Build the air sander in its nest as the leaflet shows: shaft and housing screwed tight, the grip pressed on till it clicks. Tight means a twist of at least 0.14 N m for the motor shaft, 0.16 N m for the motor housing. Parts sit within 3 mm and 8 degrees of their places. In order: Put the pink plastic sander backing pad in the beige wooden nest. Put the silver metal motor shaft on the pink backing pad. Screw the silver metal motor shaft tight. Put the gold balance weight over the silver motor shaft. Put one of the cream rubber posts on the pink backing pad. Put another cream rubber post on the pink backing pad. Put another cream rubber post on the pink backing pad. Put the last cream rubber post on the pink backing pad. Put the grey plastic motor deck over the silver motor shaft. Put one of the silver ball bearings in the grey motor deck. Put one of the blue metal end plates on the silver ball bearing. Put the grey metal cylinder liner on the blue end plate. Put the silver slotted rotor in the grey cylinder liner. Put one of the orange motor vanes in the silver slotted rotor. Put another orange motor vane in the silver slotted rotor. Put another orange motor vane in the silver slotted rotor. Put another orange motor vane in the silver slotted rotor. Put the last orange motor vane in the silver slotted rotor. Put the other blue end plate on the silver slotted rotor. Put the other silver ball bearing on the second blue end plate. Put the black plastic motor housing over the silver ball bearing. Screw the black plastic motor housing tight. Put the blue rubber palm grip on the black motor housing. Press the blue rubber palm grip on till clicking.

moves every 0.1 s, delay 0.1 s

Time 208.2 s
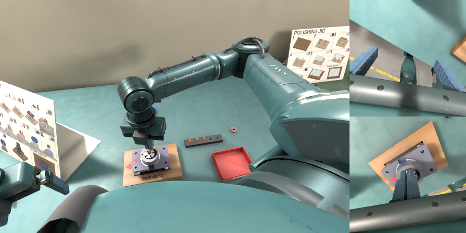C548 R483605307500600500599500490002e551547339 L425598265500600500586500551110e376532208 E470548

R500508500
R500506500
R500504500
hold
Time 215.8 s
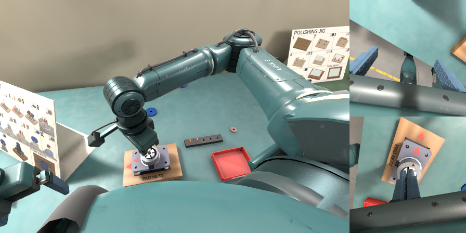C548 R480602300500600500426500567002e544542339 L425598265500600500586500551110e376532208 E470548

R500508500
R500507500e500501500
Re500500500
R500502500
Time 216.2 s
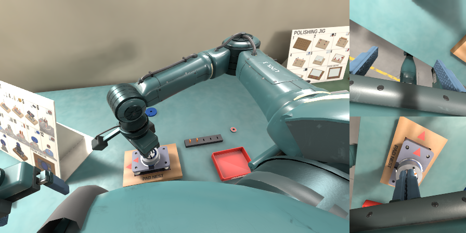C548 R480605300500600500426500567002e545544339 L425598265500600500586500551110e376532208 E470548

hold
hold
R500502500
R500503500
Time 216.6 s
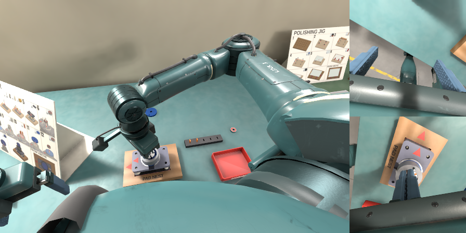C548 R480606300500600500426500567002e545545339 L425598265500600500586500551110e376532209 E470548

R500503500
hold
hold
hold
R500500500500500500510
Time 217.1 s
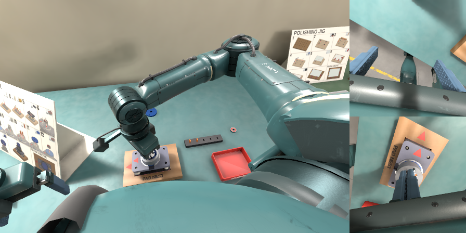C548 R480607300500600500426500567002e545545338 L425598265500600500586500551110e376532209 E470548

R500500500500500500507
hold
hold
R500496500
R500489500
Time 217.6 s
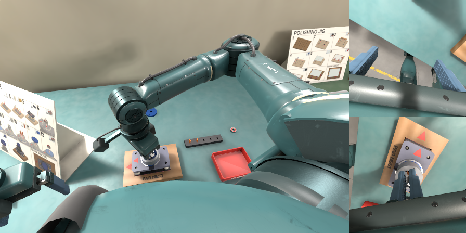C548 R480607300500600500426500567008e544545338 L425598265500600500586500551110e376532209 E470548

R503484502500498500510
R508484505500495500500
R518489510499490500500
R529496516499484500500
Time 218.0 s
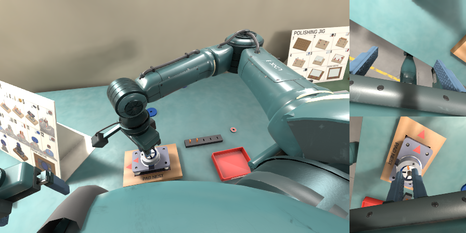C548 R481601301500600500424500564018e547542339 L425598265500600500586500551110e376532209 E470548

R538504521500479500500
R542509524500476499500
R543513525500475499500
R543515525500475499500e552500485
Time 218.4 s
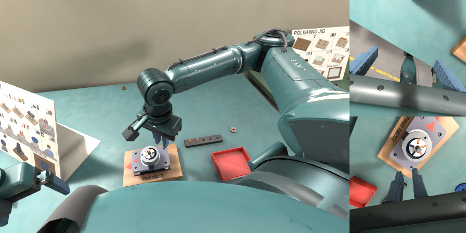C548 R495602309500600500409500541018e565542338 L425598265500600500586500551110e376532208 E470548

R543518524500475500500
R542519524500475500500
R540521522500477499500
R537522521500479499500
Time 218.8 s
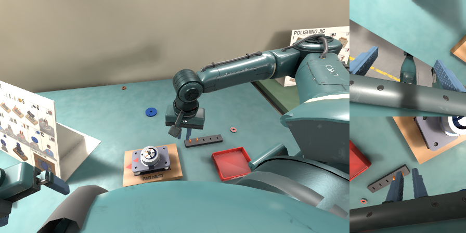C548 R513609320499600500400499507018e587543330 L425598265500600500586500551110e376532208 E470548

R529521517500483500500
R520519511500488500500
R510513506500493499500
hold
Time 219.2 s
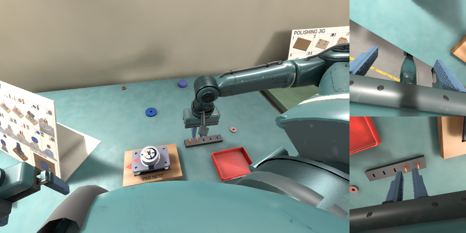C548 R525618327499600500402499482018e598545323 L425598265500600500586500551110e376532208 E470548

R501501501
hold
R500500500
R499505500
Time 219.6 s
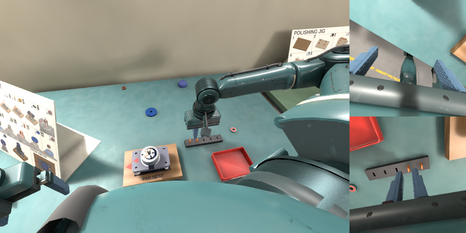C548 R526619328500600500402500480018e599545323 L425598265500600500586500551110e376532209 E470548

R499513501500499500500
R500518501
R500517500500499501500
R500512500
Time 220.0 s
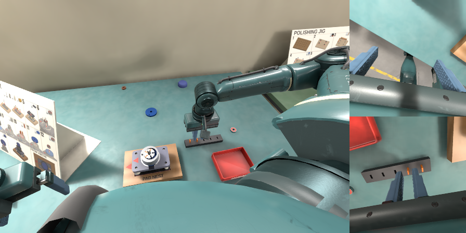C548 R526624328500600500402500479018e598546324 L425598265500600500586500551110e376532208 E470548

R500506500
hold
hold
R500500500500500500482
hold
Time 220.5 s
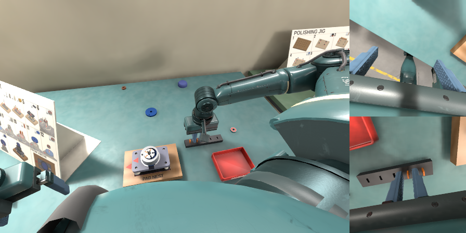C548 R526627328500600500402500479018e597547324 L425598265500600500586500551110e376532209 E470548

hold
hold
hold
hold
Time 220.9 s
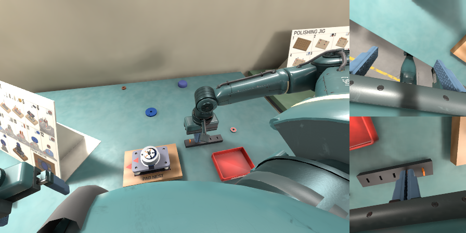C548 R526627328500600500402500479002e597547324 L425598265500600500586500551110e376532209 E470548

hold
hold
R500492500
R499484499
R494479497500499500500
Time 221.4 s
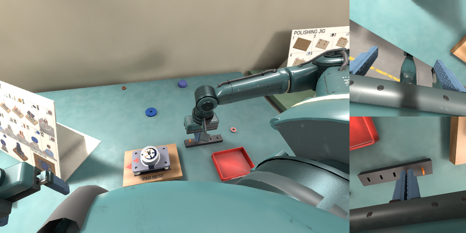C548 R526625328499600500402500479002e598547324 L425598265500600500586500551110e376532208 E470548

R488477493500497500500
R478475486500495499500e482492514
R471473481500494500500
R466474478500493500500
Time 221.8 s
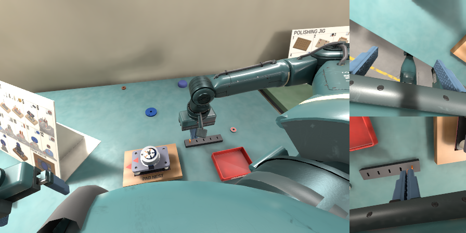C548 R519615324500600500403500474002e595544326 L425598265500600500586500551110e376532209 E470548

R464475477500492500500
R463477476500492500500
R462478476499492500500
R461480475499492500500e450490515 Le500501500
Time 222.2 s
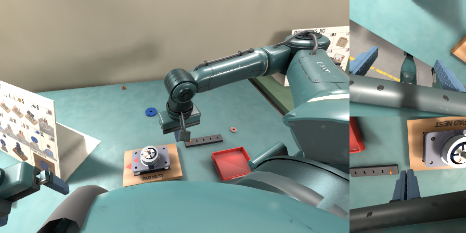C548 R505604314500600501407500463002e579542334 L425598265500600500586500551110e376532208 E470548

R461481475500492500500e449490512
R464486476500492501500e452492507
R469491479500493501500
R477499485500495501500
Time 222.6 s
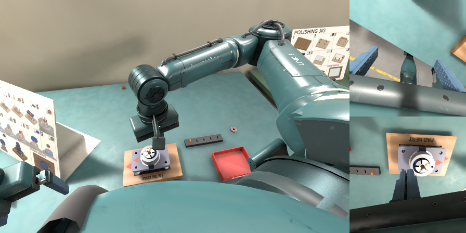C548 R490597303500600500412500453002e558538339 L425597265500600500586500551110e376532208 E470548

R486505491
R494506496499499500500
hold
R500500500
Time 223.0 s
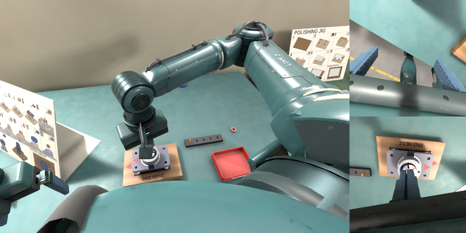C548 R485598300500600500414500450002e549538339 L425597265500600500586500551110e376532208 E470548

hold
R500501500
R500506500
R500512499500499500500
R500513499
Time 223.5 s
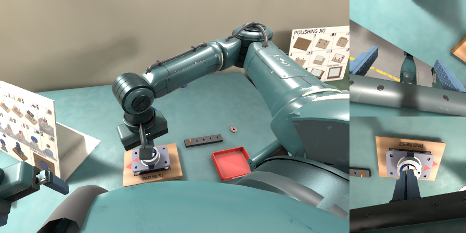C548 R485600300500600500414500450002e549539339 L425597265500600500586500551110e376532208 E470548

R500511499
R500509499
R500507500
R500504500
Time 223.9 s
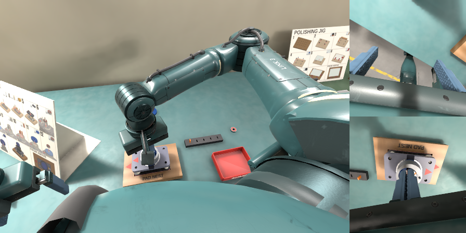C548 R485604299500600500414500449002e548542339 L425597265500600500586500551110e376532208 E470548

hold
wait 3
R500506500
R500511500
R500509500
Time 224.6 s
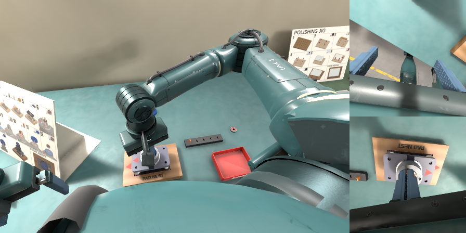C548 R485605299500600500414500449002e548543339 L425597265500600500586500551110e376532208 E470548

R500503500
hold
hold
R500500500500500500510
R500500500500500500507
